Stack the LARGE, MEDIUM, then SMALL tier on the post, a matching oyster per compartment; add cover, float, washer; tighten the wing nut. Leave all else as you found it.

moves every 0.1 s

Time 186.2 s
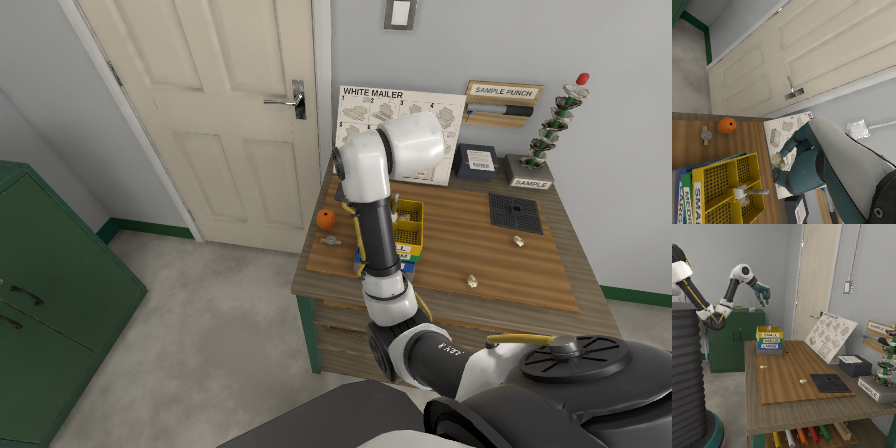C549 R518600367527591530445489583009t515530625i515564625m506544565r490542558l478541553e527623294 E476549

R496545480491501494500
R508556494492501495500
R514557503494500496500
R515550507496500497500
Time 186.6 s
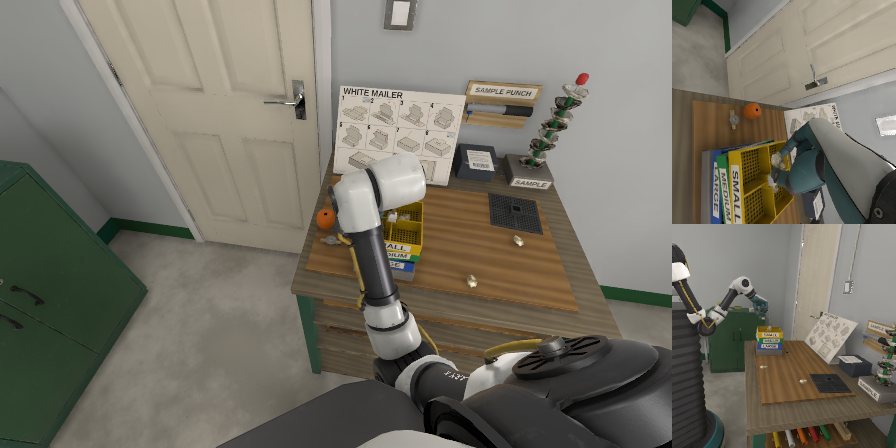C549 R521621365533592521445501583009t515530625i515564625m506544565r490542558l478541553e528629282 E476549

R510536506
R504518503
hold
hold
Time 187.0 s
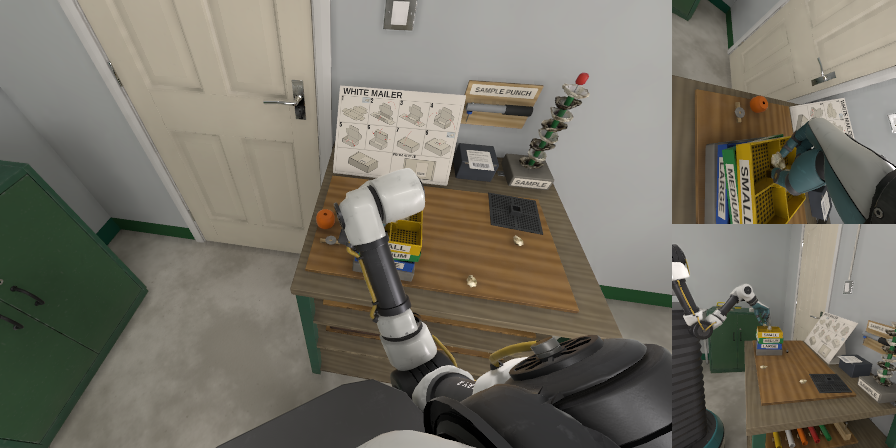C549 R523628366534592520445502584009t515530625i515564625m506544565r490542558l478541553e535631278 E476549

hold
hold
hold
hold
